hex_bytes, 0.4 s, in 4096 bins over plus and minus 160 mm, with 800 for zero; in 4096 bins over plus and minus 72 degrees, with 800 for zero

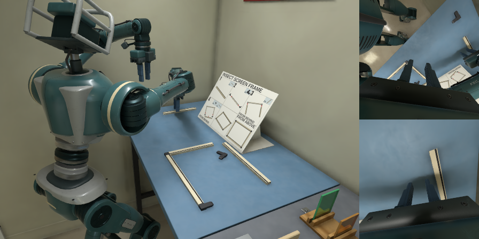R -11 532 1248, 1 100 -1, -29 1 96, 31. L -150 278 987, 1 100 -2, 54 1 84, 31. Base. Camera 1436, 1 44 90, 100 -1 0

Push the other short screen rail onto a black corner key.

800800800800800800B6C800800800800800800B7185587389B
